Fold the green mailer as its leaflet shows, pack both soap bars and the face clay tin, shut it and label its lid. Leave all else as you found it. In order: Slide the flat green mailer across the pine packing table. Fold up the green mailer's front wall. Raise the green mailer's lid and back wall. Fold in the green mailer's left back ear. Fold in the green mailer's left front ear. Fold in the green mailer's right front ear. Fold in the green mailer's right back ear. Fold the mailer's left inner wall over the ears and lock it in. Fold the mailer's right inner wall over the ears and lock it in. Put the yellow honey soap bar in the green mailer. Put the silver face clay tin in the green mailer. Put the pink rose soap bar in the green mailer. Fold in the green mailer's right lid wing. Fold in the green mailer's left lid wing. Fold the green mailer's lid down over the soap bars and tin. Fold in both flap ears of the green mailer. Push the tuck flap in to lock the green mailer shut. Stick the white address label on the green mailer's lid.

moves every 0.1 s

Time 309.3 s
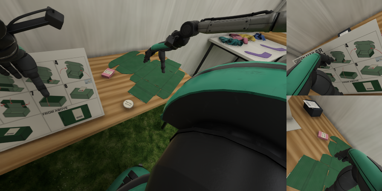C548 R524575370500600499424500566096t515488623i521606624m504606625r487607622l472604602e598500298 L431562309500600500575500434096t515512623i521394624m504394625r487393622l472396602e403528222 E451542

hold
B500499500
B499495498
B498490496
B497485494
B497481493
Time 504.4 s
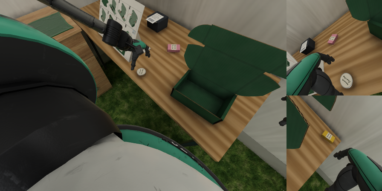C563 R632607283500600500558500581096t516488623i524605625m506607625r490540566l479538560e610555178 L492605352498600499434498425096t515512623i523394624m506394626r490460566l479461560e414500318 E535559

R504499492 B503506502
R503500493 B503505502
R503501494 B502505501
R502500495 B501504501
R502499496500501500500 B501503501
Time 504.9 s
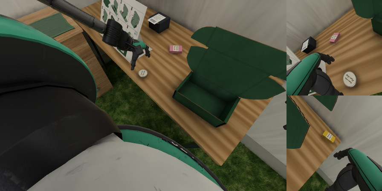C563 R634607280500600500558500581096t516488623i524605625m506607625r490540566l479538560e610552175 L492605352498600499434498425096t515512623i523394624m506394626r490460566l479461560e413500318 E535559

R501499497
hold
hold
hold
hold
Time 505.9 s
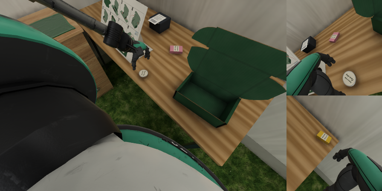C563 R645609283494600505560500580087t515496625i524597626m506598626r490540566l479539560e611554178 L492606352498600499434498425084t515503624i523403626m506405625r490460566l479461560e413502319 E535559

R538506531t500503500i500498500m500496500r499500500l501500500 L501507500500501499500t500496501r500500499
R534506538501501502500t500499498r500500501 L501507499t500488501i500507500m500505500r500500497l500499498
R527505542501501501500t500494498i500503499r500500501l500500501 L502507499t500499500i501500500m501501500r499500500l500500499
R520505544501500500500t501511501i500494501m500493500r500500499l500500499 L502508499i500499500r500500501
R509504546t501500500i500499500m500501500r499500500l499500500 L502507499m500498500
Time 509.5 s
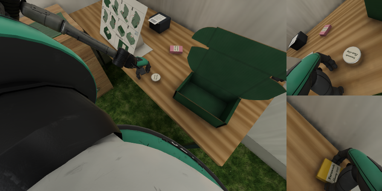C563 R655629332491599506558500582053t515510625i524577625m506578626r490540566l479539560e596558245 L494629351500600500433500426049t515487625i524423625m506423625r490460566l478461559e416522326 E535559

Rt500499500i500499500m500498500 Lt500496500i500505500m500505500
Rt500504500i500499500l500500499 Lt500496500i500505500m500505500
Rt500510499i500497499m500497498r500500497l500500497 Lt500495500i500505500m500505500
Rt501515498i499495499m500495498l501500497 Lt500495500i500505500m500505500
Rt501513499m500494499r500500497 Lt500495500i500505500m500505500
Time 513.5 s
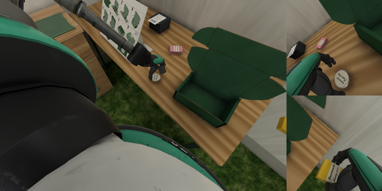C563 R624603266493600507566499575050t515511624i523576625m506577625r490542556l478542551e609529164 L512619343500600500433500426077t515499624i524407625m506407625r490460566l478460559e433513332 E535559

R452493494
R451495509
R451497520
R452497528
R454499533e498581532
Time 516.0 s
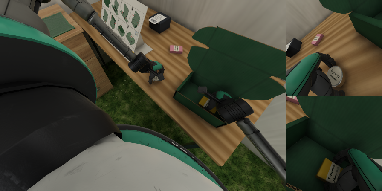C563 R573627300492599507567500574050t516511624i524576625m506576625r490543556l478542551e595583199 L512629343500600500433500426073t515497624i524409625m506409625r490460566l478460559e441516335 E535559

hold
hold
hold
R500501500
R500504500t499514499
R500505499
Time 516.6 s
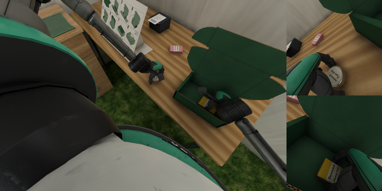C563 R573628300492599507567500574050t516511624i524576625m506576625r490543556l478542551e595583199 L512629343500600500433500426073t515497624i524409625m506409625r490460566l478460559e441516335 E535559

R500499500
R500499500
hold
hold
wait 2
Rt500511499i500495500m500495499 Lt500496500i500502500m500502500
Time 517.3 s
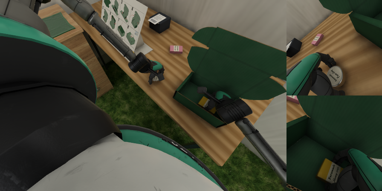C563 R573628300492599507567500574050t515511624i524576625m506576625r490543556l478542551e595583199 L512629343500600500433500426073t515497624i524409625m506409625r490460566l478460559e441516335 E535559

R500500499t500504500i500498500m500498500 Lt500493500i500505500m500505500
Rt500499500i500501500m500501500 Lt500493500i500505500m500505500
Rt500499500 Lt500494500i500505500m500505500
Rt500498500i500502500m500502500 Lt500494500i500505500m500505500
Rt500498500i500502500m500502500 Li500505500m500505500
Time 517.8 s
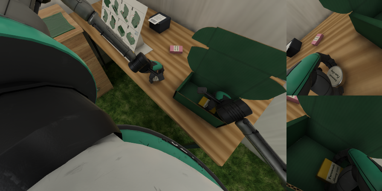C563 R573628300492599507567500574055t515509624i524578625m506579625r490543556l478542551e595583199 L512629343500600500433500426055t515487624i524417625m506417625r490460566l478460559e441516335 E535559

Rt500495500i500506500m500506500r500500501l500500501 Lt500496500i500505500m500505500
Rt500494500i500510500m500510500r500498503l501499503 Lt500496500i500505500m500505500
Rt500497500r500499503l501497504 Lt500500501i500501500m500501500
Rr500498506l500499504 Lt500495500i500501500m500501500r500500499
Rt500501500r500499504l500499503 Lt501489499i499503500m500503499r500500497l501500498
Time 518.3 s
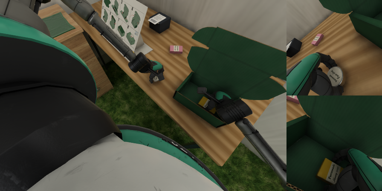C563 R573628300492599507567500574070t515504624i524588625m506589625r490541561l478539555e595583199 L512629343500600500433500426051t515486625i524420626m506420625r490460566l478460559e441516335 E535559

Rr500500504 Lt501486498i499506499m500505499
Rr500500502l501500502 Lr500500497l501499497
Rr500500502 Lt500487498i499508499m500508498r500500497
Rr500500502l501500502 Ll501500498
Rr500500502 Lm500507499r500500497l500500498
Rr500499501l500500502 Ll500500498
R500496500
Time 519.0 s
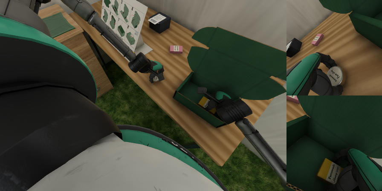C563 R573628300492599507567500574069t515505624i524589625m506589625r490540566l479539559e595583199 L512629343500600500433500426049t515485624i524420625m506420625r490460560l479460554e441516335 E535559

R500490500 Lr500499497l500499498
R500477498
R500464496
R499454494 Lr500499499l500499498
R499453492e510490506
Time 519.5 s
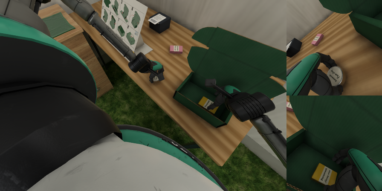C563 R573611298492599507567500575069t515505624i524589625m506589625r490540566l478539560e597581200 L512629343500600500433500426049t515485624i524420625m506420625r490459557l478458551e441516335 E535559

R499466494
R500482497 Lr500499499
R500493499
hold
hold
hold
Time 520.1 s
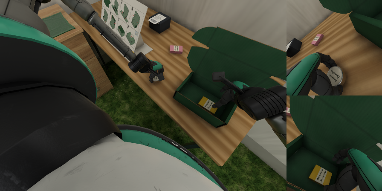C563 R573604296492599507567500575069t515505624i524589625m506589625r490540566l478539560e599579202 L512629343500600500433500426049t515485624i524420625m506420625r490458556l478458551e441516335 E535559

Le498501500
Le491507499
Le484514498
hold
hold
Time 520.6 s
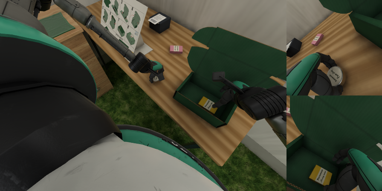C563 R573604297492599507567500575069t515505624i524589625m506589625r490540566l478539560e600579202 L512629343500600500433500426049t515485624i524420625m506420625r490458556l478458551e436520335 E535559

hold
hold
R510499491502500503500t500506500i500494500m500494500 L500489500e500489499
R521498480505500505500t500512500i500488500m500489500 L499478499e500477496
R532497470508500508500t500504500i500498500m500499500 L498466497e494470492
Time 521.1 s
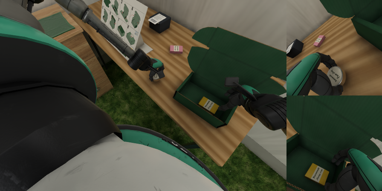C563 R578604291487599511567500575054t515512624i524580625m506581625r490540566l478539560e602576194 L512623343500600500433500426049t515485624i524420625m506420625r490458556l478458551e436516333 E535559

R538497464509500510500t500508500i499497500m500497500r500501498l501500498 L496459495e487468488
R541497463509499510500t500502500i500496500m500496500r500501500l501500500 L493455492e477472483
R542497465509499510500t500503500i500495500m500495500r500500501 L491455490
R541499470509499509500i500499500m500499500l500500501 L490464490
R540498474509500509500t500506500i500498500m500498500r500500499l500500499 L493472492
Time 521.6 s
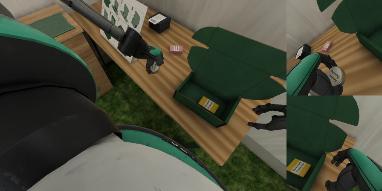C563 R599602275471592527566499575048t515516624i524578625m506579625r490540566l479539559e609535165 L508602339500600500433501426049t515485624i524420625m506420625r490458556l478458551e425501325 E535559

R536499476507500508500t500499500i500499500m501500500r500500499l500499500 L496484495
R531499479505499507500t500504500i500497500m500496500l500500499 L498493498
R520499487504499504500t500499500i500501500m500499500r500500501l500500501 L499498500
Ri500501500 L500499500
R501499499t500498500i500501500
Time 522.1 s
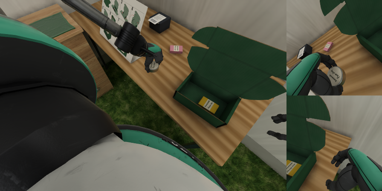C563 R609602268463587533566499575044t515518624i524577625m506577625r490540566l479539560e607513164 L507599338500600500433500426049t515485624i524420625m506420625r490458556l478458551e423498323 E535559

hold
hold
L499499501
R500500500 L496498505500498500500
L491496510500496500500e487504495
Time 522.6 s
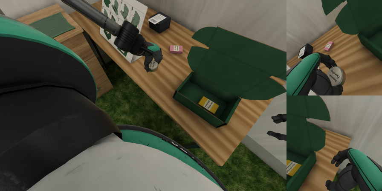C563 R609602268463587533566499575045t515517624i524577625m506577625r490540566l479539560e607513164 L506599339500600500434500425049t515485624i524420625m506420625r490458556l478458551e422498322 E535559

L485494516500494500500e478509491
L481493519500493500500e473516489
L478495519500492500500e469522487
L479497516500492500500e467530486
L482501510500493500500e471539487
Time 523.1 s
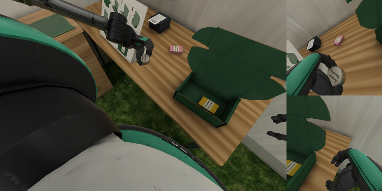C563 R609602268463587533566499575045t515517624i524577625m506577625r490540566l479539560e607513164 L496596348500600500444500417049t515485624i524420625m506420625r490458556l478458551e408508316 E535559

L489503503500494501500e474547489
L497505497e482553492
L504507491e488556492
L511506488501502500500e496555494
L517505484500504500500e504554496
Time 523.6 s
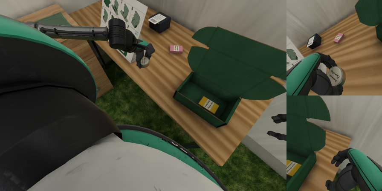C563 R609602268463587533566499575045t515517624i524577625m506577625r490540566l479539560e607513164 L497599345500600500446500416049t515485624i524420625m506420625r490458556l478458551e400535312 E535559

L523503482500507500500e511550499
L525502480500508500500e515544501
L525500481500508500500e517537502
L522498483500507500500e517528503
L517497487500506500500
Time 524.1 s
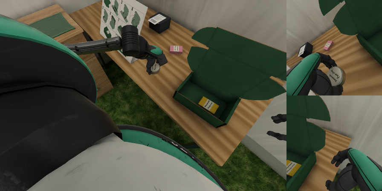C563 R609602268463587533566499575045t515517624i524577625m506577625r490540566l479539560e607513164 L509600335500600500435500424049t515485624i524420625m506420625r490458556l478458551e407556312 E535559

L511498491500504500500
L506498496
L502499499500501499500
hold
L499500500500500500500
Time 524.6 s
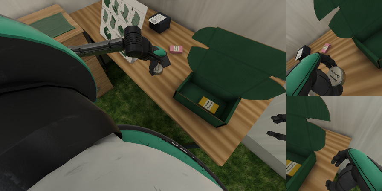C563 R609602268463587533566499575045t515517624i524577625m506577625r490540566l479539560e607513164 L512599334500600500433500426049t515485624i524420625m506420625r490458556l478458551e409560313 E535559

hold
L506500498
L517501494
L529501490
L538501487
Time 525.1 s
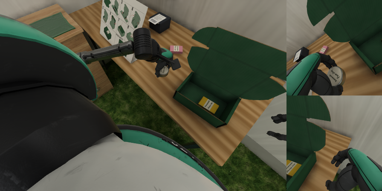C563 R609602268463587533566499575045t515517624i524577625m506577625r490540566l479539560e607513164 L520600331500600500433500426049t515485624i524420625m506420625r490458556l478458551e417568313 E535559

L543502485
L545503483
L545503482
L544503480500500500500
L542504479
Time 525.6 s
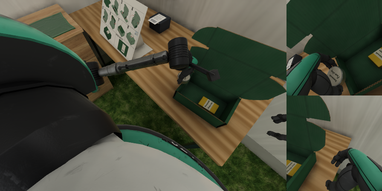C563 R609602268463587533566499575045t515517624i524577625m506577625r490540566l479539560e607513164 L543601321500600500433500426049t515485624i524420625m506420625r490458556l478458551e444581314 E535559

L540505478
L535506479e537505495
L528505482
L517502489
L507500495
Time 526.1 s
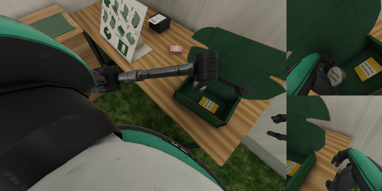C563 R609602268463587533566499575045t515517624i524577625m506577625r490540566l479539560e607513164 L557604313499600500433500426049t515485624i524420625m506420625r490458556l478458551e462585311 E535559

hold
L500500500t502486499i500507500r499499500
hold
L501509500
L503521500
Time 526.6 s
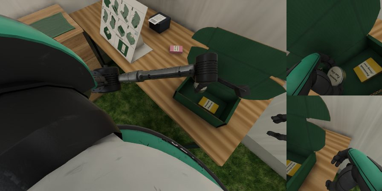C563 R609602268463587533566499575045t515517624i524577625m506577625r490540566l479539560e607513164 L558606313500600500433500426049t516485625i524420626m506420625r489457556l478458551e462585311 E535559

L503532500
L502536501
L501535501
L501532500
L501525500t500487498
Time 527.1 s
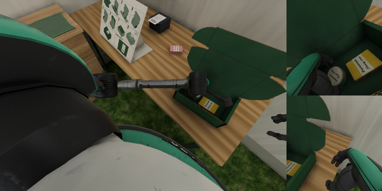C563 R609602268463587533566499575045t515517624i524577625m506577625r490540566l479539560e607513164 L559624313500600500433500426049t516485625i524420626m506420625r489457556l478458551e459588307 E535559

L500517500e498501499
L500509500
hold
hold
hold
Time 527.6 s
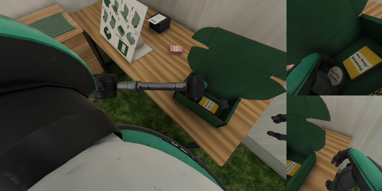C563 R609602268463587533566499575045t515517624i524577625m506577625r490540566l479539560e607513164 L560627313500600500433500426049t516485625i524420626m506420625r489457556l478458551e458589307 E535559

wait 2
L500502500
L500504500
L500500500
L499499500
hold
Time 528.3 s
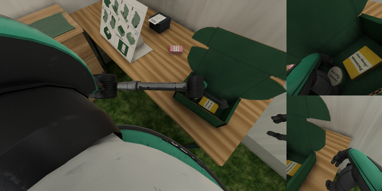C563 R609602268463587533566499575045t515517624i524577625m506577625r490540566l479539560e607513164 L560628313500600500433500426049t515485625i524420626m506420625r489457556l478458551e458589306 E535559

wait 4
Lt500494499i499503499m500503499
Lt500501500i500499500m500499500
hold
Lt500501500i500498500m500498500
Lt500502500i500498500m500498500
Lt500503500i500497500m500497500
Lt500509500i500493500m500492500r500500503l500501501
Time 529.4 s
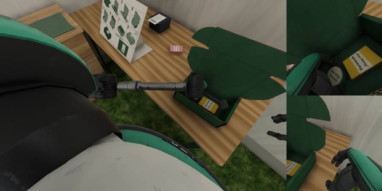C563 R609602268463587533566499575045t515517624i524577625m506577625r490540566l479539560e607513164 L559628313500600500433500426056t515488625i524417626m506417625r489457556l478458551e458589306 E535559

Lt500507500m500494500r500501504l501502505
Lr501504505l500502504
Lr500502505l501502505
Li499500500r500499504l501501504
Lr500499503l501501504
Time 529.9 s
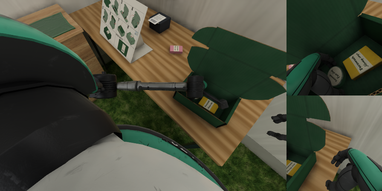C563 R609602268463587533566499575045t515517624i524577625m506577625r490540566l479539560e607513164 L559628313500600500433500426069t515495625i524411626m506411625r490459563l478461557e458589306 E535559

Lr500500502l500500502
Ll500500501
L500498500r500501501
L500495500
L499485500r500500501
L498473499
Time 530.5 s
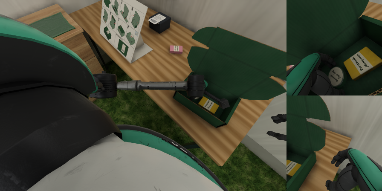C563 R609602268463587533566499575045t515517624i524577625m506577625r490540566l479539560e607513164 L559625313500600500433500426069t515495625i523411626m506411625r490460566l478461559e458588307 E535559

L495462500
L491455501t500501500i500499500m500499500
L483460508t500504500i500496500m500496500
L474472517e480489514
L465485525
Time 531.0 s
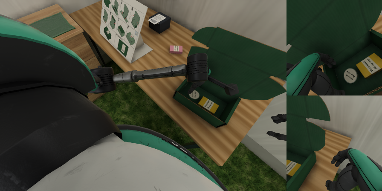C563 R609602268463587533566499575045t515517624i524577625m506577625r490540566l479539560e607513164 L552606316500600500433500426075t515498625i523408626m506408625r490460566l478461559e455585312 E535559

L459493532
L456498535
L456499535
L460499537
L465500541
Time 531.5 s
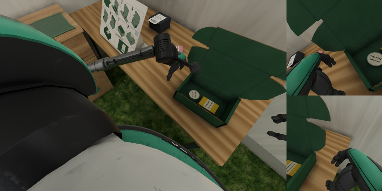C563 R609602268463587533566499575045t515517624i524577625m506577625r490540566l479539560e607513164 L531604334500600500433500426076t515499625i523407626m506408625r490460566l478461559e431576315 E535559

L472502546e472477504
L479504550e483481505
L485505553e493487505
L488506553501499500500e500492506
L496506551501497500500
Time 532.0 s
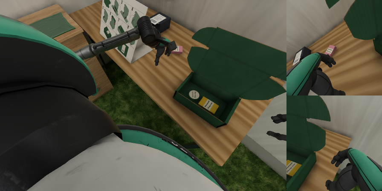C563 R609602268463587533566499575045t515517624i524577625m506577625r490540566l479539560e607513164 L520607360500600500433500426076t515499625i523407626m506408625r490460566l478461559e423567317 E535559

L507507549500495500500
L519507547500493500500
L528508545501491500500
L532508542501489500500
L532509539501488500500
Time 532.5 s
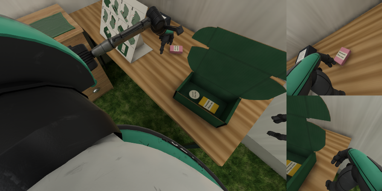C563 R609602268463587533566499575045t515517624i524577625m506577625r490540566l479539560e607513164 L530610385500600499444499417076t515499625i523407626m506408625r490460566l478461559e442571323 E535559

L530509532501486500500
L528509523502484500500
L527509516502482500500
L525509512501481500500
L522508509501482500500
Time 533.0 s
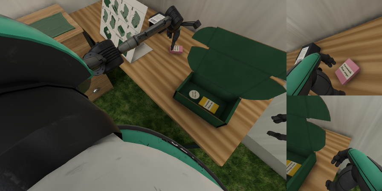C563 R609602268463587533566499575045t515517624i524577625m506577625r490540566l479539560e607513164 L544615398500600499470499405076t515499625i523407626m506408625r490460566l478461559e467569324 E535559

L519507507501485500500
L513504505501490500500
L506501502
L501500500
hold
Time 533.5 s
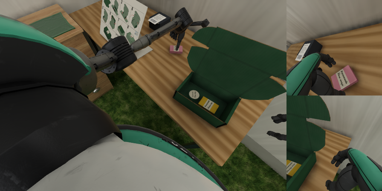C563 R609602268463587533566499575045t515517624i524577625m506577625r490540566l479539560e607513164 L549617400500600500485500401076t515499625i523407626m506408625r490460566l478461559e477567323 E535559

Lm500501500
L500504500t500499500
L501511500t500494500i500502500m500503500r500500499l501500499
L501517500t500499500i501500500m500501500r500501500l501500500
L501518500500499500500t500494500i500503500m500504500r500500499l500500499
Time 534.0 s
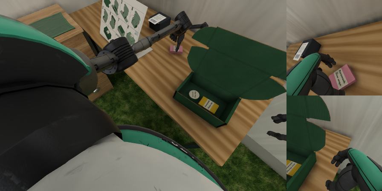C563 R609602268463587533566499575045t515517624i524577625m506577625r490540566l479539560e607513164 L549621400500600500485500401071t515496625i524408626m506410625r490460566l479461559e478567322 E535559

L500518500t500502500i500501500m500499500r500500501l500500501
L500517500m500499500
L500513500
hold
hold
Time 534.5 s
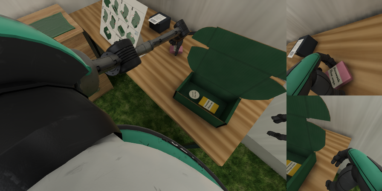C563 R609602268463587533566499575045t515517624i524577625m506577625r490540566l479539560e607513164 L549629400500600500486500401073t515497625i524410626m506409625r490460567l479461560e481568321 E535559

Lm500501500
Lt500496500i500504500m500505500
hold
Li500504500m500505500
Lt500496500i500504500m500505500
Li500504500m500505500
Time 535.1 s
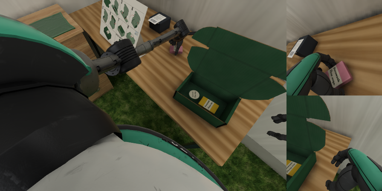C563 R609602268463587533566499575045t515517624i524577625m506577625r490540566l479539560e607513164 L549629400500600500485500401063t515493625i524415626m506415625r490460567l479461560e481568321 E535559

Lt500496500i500504500m500505500
Lt500496500i500504500m500505500
Lt500496500i500505500m500505500
Lt500496500i500505500m500505500
Lt500501500i500505500m501500500
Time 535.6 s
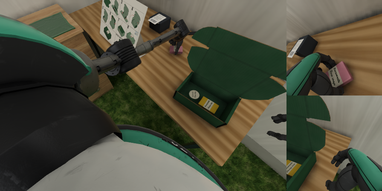C563 R609602268463587533566499575045t515517624i524577625m506577625r490540566l479539560e607513164 L549629400500600500485500401053t515489625i524421626m506422625r490460567l479461560e481568321 E535559

Li500505500m500499500
Lt500496500i500501500m500502500r500500499
Lt500489499i500503499m500505499r500500497l500499498
Lt501484498i499505499m500507498l501500497
Lt501486498r500500497l501500497
Lt501486498i499507499m500508498r500500497l501499497
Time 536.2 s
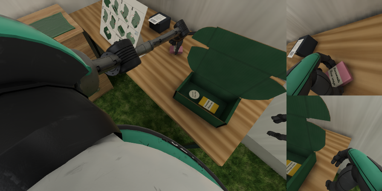C563 R609602268463587533566499575045t515517624i524577625m506577625r490540566l479539560e607513164 L549629400500600500485500401050t515488624i524422625m506422625r490460563l479461557e481568321 E535559

Lm500508499r500500497l501500497
Lr500500497l500500498
Lr500500497l500500498
L500494500
L500485500r500499497l500499498
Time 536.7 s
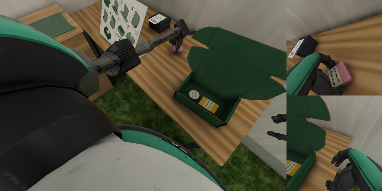C563 R609602268463587533566499575045t515517624i524577625m506577625r490540566l479539560e607513164 L549627400500600500485500401050t515488624i524422625m507423625r490460559l479460553e480568321 E535559

L498476499500501500500
L495471498500503500500e483498508
L490474495500508500500r500499499l500499499
L485479492500513500500
L480485490499516500500
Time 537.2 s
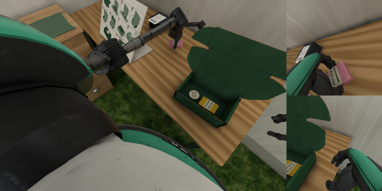C563 R609602268463587533566499575045t515517624i524577625m506577625r490540566l479539560e607513164 L545615397500600501472501404050t515488624i524422625m507423625r490459557l478459551e469569324 E535559

L478487489499518500500r499499499
L476488485500518500500
L475488480500516500500
L473489473500514500500
L471489466499512500500
